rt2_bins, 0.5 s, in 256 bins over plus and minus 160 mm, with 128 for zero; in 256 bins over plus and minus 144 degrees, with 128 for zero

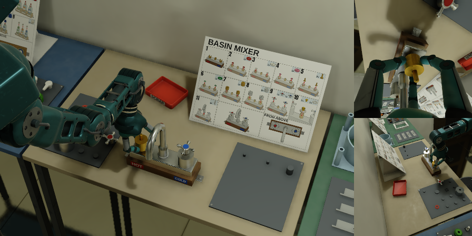R 538 57 90, 24 -13 -96, 97 7 23, 37, tips 0 -26 152, 23 13 152, -24 14 153. Base. Camera -326 -645 1383, 57 37 -73, 55 -84 0

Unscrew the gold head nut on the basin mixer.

0 128 127 128 128 128 179 216 128 128 128 128 128 128 128 128 128 128 128 128
